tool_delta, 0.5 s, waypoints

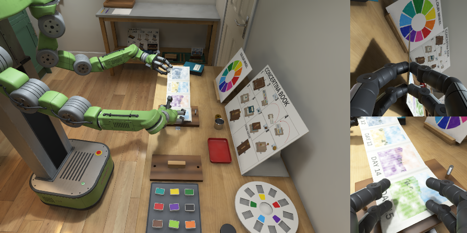R 18 681 766, 34 50 79, 92 0 -40, 50, tips 18 -33 147, 18 33 146, -18 33 146, -18 -33 147. L -18 644 1103, 87 18 -45, -1 -93 -38, 0, tips 18 6 145, 18 -6 146, -18 -7 146, -18 5 146. Base. Camera 1539, 2 68 73, 100 -3 0

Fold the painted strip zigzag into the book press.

R494500503500500500501t500500500i500501500m500500500r500500499 L502477498483500470501t500487493i500512495m500520489r500483492 B500500500
